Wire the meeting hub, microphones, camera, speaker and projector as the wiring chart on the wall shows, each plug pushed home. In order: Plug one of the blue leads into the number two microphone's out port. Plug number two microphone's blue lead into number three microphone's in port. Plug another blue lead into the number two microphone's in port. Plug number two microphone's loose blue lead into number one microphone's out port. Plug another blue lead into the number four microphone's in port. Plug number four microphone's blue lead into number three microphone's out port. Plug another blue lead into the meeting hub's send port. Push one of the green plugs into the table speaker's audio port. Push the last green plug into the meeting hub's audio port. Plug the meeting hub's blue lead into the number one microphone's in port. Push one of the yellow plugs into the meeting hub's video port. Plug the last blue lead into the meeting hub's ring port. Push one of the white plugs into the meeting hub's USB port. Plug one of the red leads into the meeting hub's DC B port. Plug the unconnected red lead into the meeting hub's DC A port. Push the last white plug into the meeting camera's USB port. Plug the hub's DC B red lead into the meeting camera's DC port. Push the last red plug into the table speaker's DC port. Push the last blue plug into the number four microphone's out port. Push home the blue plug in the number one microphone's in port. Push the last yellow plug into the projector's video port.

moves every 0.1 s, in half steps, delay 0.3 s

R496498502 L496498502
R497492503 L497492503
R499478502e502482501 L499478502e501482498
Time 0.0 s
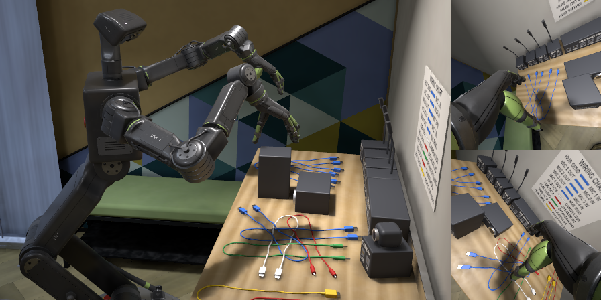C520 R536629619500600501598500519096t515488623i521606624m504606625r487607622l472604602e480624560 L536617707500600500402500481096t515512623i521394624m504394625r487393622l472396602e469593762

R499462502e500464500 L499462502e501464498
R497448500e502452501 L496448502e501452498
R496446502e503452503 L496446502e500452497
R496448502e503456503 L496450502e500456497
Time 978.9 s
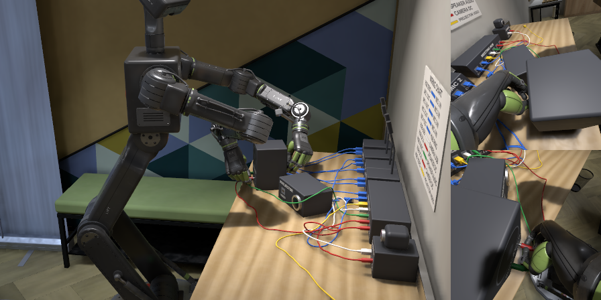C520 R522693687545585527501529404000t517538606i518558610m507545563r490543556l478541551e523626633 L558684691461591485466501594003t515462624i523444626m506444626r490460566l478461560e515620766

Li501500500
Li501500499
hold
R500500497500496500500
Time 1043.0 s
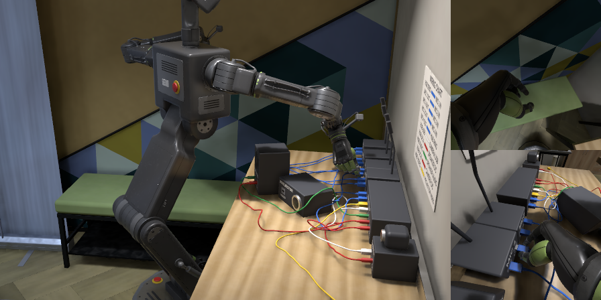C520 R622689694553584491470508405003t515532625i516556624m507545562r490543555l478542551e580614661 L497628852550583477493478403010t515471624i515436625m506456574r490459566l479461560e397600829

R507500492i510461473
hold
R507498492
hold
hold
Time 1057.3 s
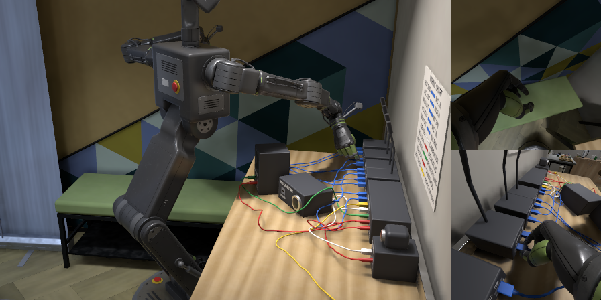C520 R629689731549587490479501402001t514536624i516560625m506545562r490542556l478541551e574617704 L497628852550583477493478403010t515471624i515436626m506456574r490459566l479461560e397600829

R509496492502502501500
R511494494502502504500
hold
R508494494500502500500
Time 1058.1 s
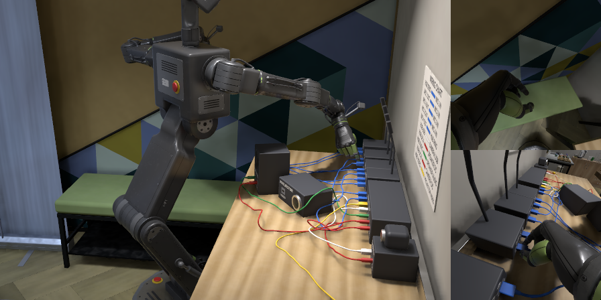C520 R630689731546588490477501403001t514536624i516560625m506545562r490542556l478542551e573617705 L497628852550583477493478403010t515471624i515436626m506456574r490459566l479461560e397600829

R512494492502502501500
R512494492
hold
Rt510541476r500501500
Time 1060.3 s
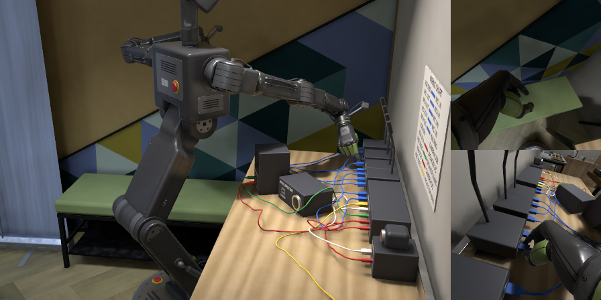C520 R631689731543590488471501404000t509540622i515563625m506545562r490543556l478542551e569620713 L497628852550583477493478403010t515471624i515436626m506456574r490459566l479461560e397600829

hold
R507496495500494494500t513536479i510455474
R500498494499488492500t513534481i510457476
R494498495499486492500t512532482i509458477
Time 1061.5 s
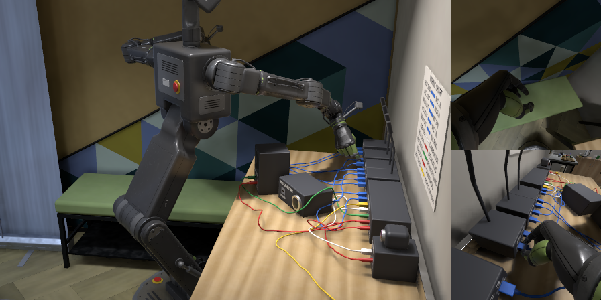C520 R630689731549586491480501402000t512538623i516562626m506545562r490543556l478542551e574617703 L498628852550583477493478403010t515471624i515436626m506456574r490459566l479461560e397600829

R497498500501502498500t502509497i501490497
R499498502500506497500t500499500i500501500
R497500500498508496500t500497500i500503500
R496500502500506494500t500496500i500504500
hold
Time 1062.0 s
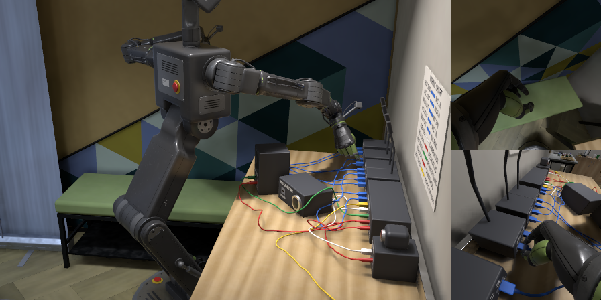C520 R630689731550586491479502402001t512537623i515563626m506545562r490543556l478542551e574617703 L498628852550583477493478403010t515471624i515436626m506456574r490459566l479461560e397600829

hold
hold
hold
hold
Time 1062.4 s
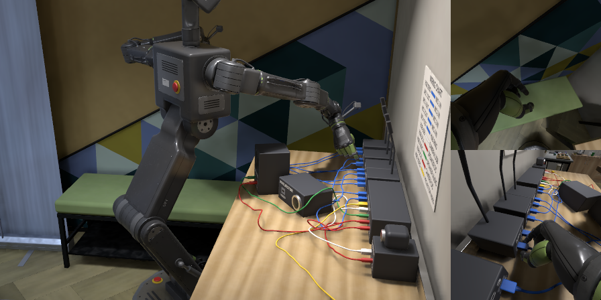C520 R630689732552585489476502403008t512533623i515568626m506545562r490543556l478542551e573618706 L498628852550583477493478403010t515471624i515436625m506456574r490459566l479461560e397600829

Rt502496500i500497499m500499505r500498503l501498503
Rt502496501m500499506r500499503l500499503
R500498494m500499504r500498506l501498505
Rm500500502
Ri500498500m500500502
Ri500499500r500500502l500500501
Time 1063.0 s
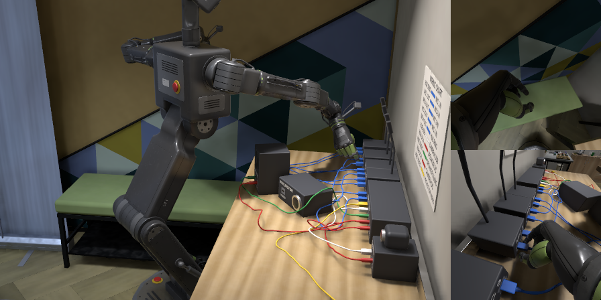C520 R630689732552585488476502403010t514530624i515566625m506544567r490542559l478541554e573618706 L498628852550583477493478403010t515471624i515436625m506456574r490459566l479461560e397600829

Rm500500502r500500501l500500501
Rt501505500i500495500m500500506r500499503l500499503
Rm500500505
Rt501505500i499500500
Rt501504500i500501499r500500501
Rt501504500
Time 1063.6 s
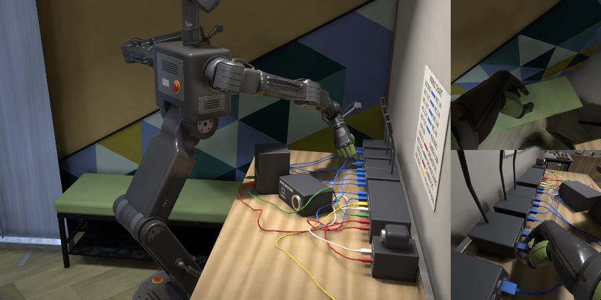C520 R630689732552585488476502403009t514530624i515565626m506543571r490541564l478539558e573618706 L498628852550583477493478403010t515471624i515436626m506456574r490459566l479461560e397600829

Rt500504500
Rt500502500
Rt501515494i502484495m500500499r500500499l501501499
Rt504530485i506468486m500500497r500500497l501500497
Rt507541474i509458476
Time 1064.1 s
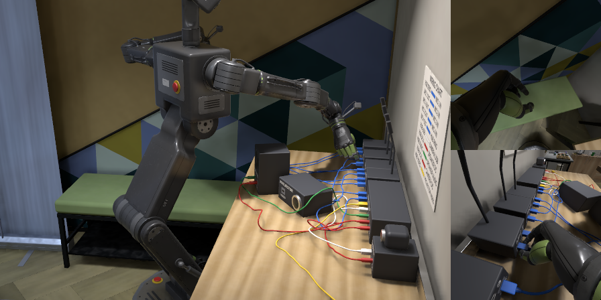C520 R630689732552585489476502403003t515537625i515566625m506543574r490540566l478539560e573618706 L498628852550583477493478403010t515471624i515436626m506456574r490459566l479461560e397600829

Rm500500497r500500497l501500497
Rm500500497r500500497l501500497
Rm500500497r500500497
Rt507539476m500500497r500500497l500500498
hold
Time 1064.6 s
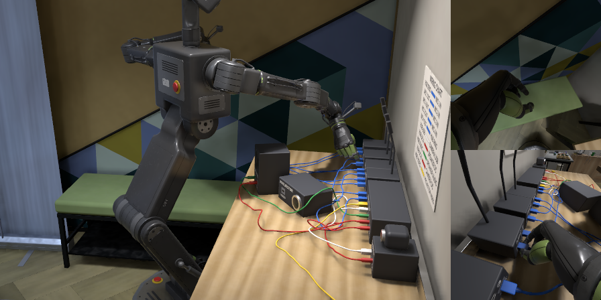C520 R630689732552585489476502403000t515540623i515564625m506544571r490540563l479539557e573618706 L498628852550583477493478403010t515471624i515436625m506456574r490459566l479461560e397600829

Rm500500497r500501497l500501498
hold
Rm500500497
Rm500500497r499501499l500501499
R500496497500502500500
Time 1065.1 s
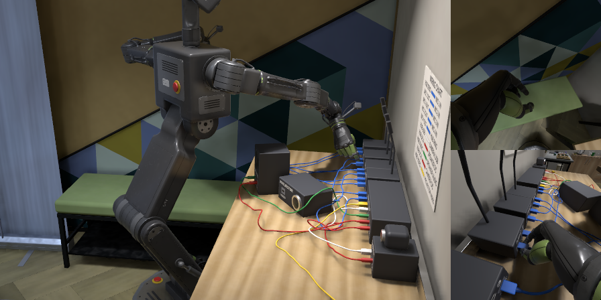C520 R630689732552585488476502403000t515540623i515564625m507544566r491540558l479540553e573618706 L498628852550583477493478403010t515471624i515436626m506456574r490459566l479461560e397600829

R503496497500504500500
R505496497m500501499r500501499l500501499
R508496497500502500500
R508496497500502500500
Rt508538476r500502499
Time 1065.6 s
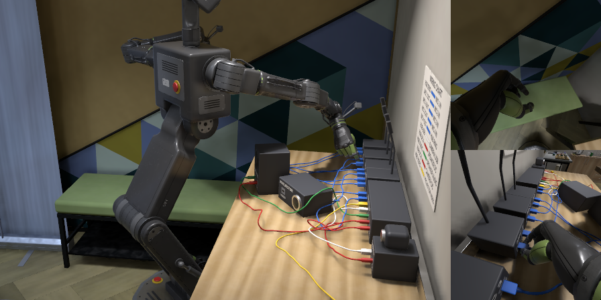C520 R630689732551585488474501403000t514540623i515564625m507544563r490541557l479541552e572618707 L498628852550583477493478403010t515471624i515436626m506456574r490459566l479461560e397600829

R504496495
hold
hold
R501498496t504521491i504477491
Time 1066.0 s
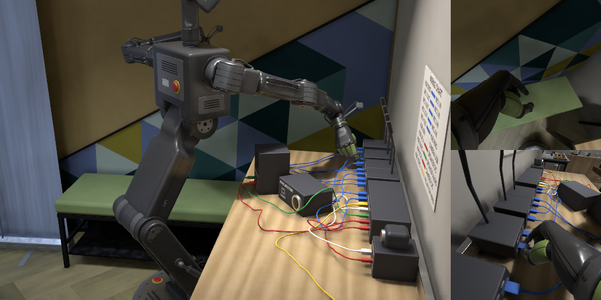C520 R631689732551585487473501404000t514540623i515564625m507545562r490542556l478542551e571619709 L497628852550583477493478403010t515471624i515436625m506456574r490459566l479461560e397600829

R498498496t500499500i500499500
R497498497t500498500i500502500
Rt500497500i500504500
Rt500497500i500504500
R497496497
R490484499t500493500i500501500m500499503r500499502l500499501
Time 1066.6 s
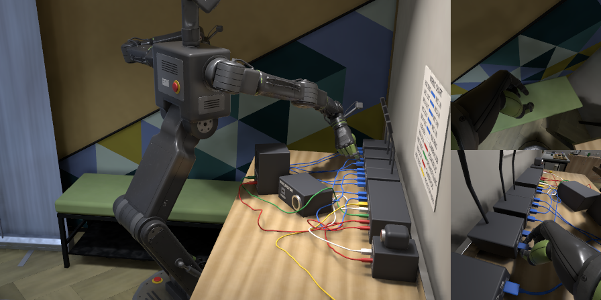C520 R630689732551585487473501404002t514538624i515566625m507545562r490543556l478542551e571619708 L498628852550583477493478403010t515471624i515436626m506456574r490459566l479461560e397600829

R484470500t501493500i500497500m500499507r500499504l501497503
R477460502m500499509r500496505l501498505
R473456503t501497501r500498506
R473458503m500500502r500500504l500500502
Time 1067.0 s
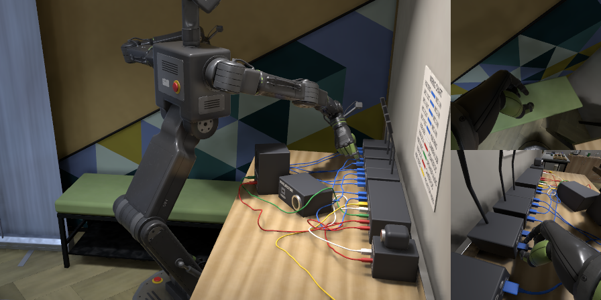C520 R630688732551585487473501404008t514534624i515569625m507544563r490543556l478542551e572618707 L498629852550583477493478403010t515471624i515436625m506456574r490459566l479461560e397600829

R477466502m499500502r500501503l500500502
R487480499t500499500m499500502r500500502
R495492496500502500500r500500502l500500502
Rm500501502l500500502
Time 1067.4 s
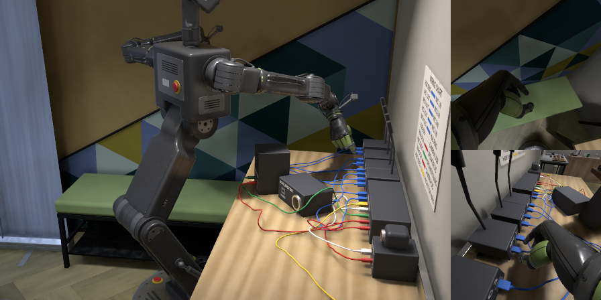C520 R625679733551585487473501404012t515528624i515567625m507543571r490540563l479539556e576612702 L498628852550583477493478403010t515471624i515436626m506456574r490459566l479461560e397600829

Rr500500501
Rl500500502
hold
hold
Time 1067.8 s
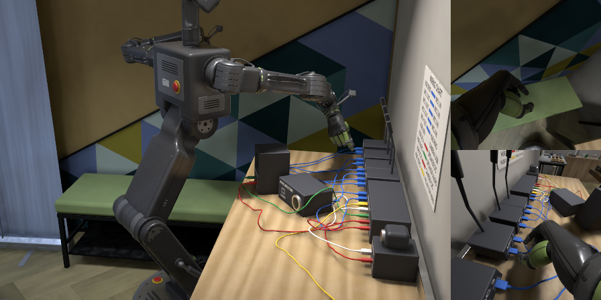C520 R623677733551585486473501404013t515527624i515566625m506543573r490541565l478539558e577610701 L498628852550583477493478403010t515471624i515436626m506456574r490459566l479461560e397600829

Rt500499500i500502501m500500501l501500500
Rt500491502i500512503m499501512
Rt500477502i502524502m499510532
Rt500467500i506532499m499539547
Rt501470497i506526496m500559537
Ri504515497m501546518
Ri504505498m501529502
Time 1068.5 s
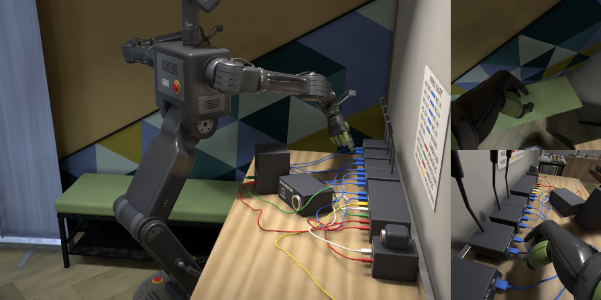C520 R623677733551585486473501404029t515518626i515579628m505544588r490541566l479539560e577611701 L498628852550583477493478403010t515471624i515436625m506456574r490459566l479461560e397600829

Rt500497499i503504499
hold
Lt500501500i500498500
Lt500510502i499487502
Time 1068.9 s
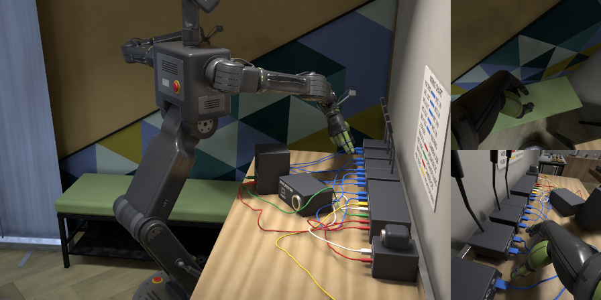C520 R623677733551585486473501404096t515489623i522603625m506601626r490541566l479539560e577611701 L498628852550583477493478403010t515471624i515436625m506456574r490459566l479461560e397600829

Lt500523502i499473501
Lt500535499i499468499
Lt501529498i501472497
Lt500520497
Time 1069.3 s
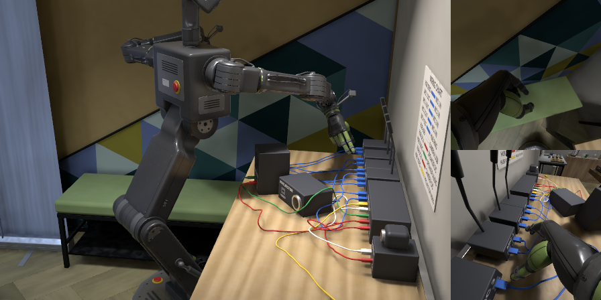C520 R623677733551585486473501404096t515488623i524605624m506606625r490541566l479539560e577611701 L498628852550583477493478403014t515473625i515433626m506456574r490459566l479461560e397600829

Lt500509498i501492498
hold
hold
hold
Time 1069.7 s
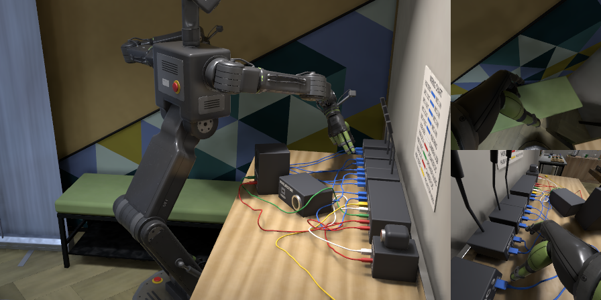C520 R623677733551585486473501404096t515488623i524606624m506606625r490541566l479539560e577611701 L498628852550583477493478403067t515508624i515397624m506456574r490459566l479461560e397600829

R495488488503488500500t500517501i500488501m500487500
R491474474503476500500
R486458458506466500500i500488500m500488500e532446414
R481450449507458501500t500512500i500490500m500488500e528432400
R476442439507450504500t500515500i500489500m500488500e520430382
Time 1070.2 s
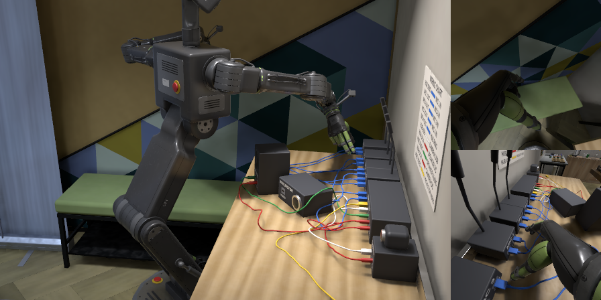C520 R623676733552585489476502403096t515491624i524602625m506604625r490541566l479539560e578610699 L498629852550583477493478403072t515512623i515394624m506456574r490459566l479461560e397600829

R474434435507442504500t500514500i500488500m500488500
R474430432507438504500t500511500i500489500m500488500
R474434432507438504500t500509500i500488500m500488500
R475432431508438507500t500508500i500488500m500488500e450480335
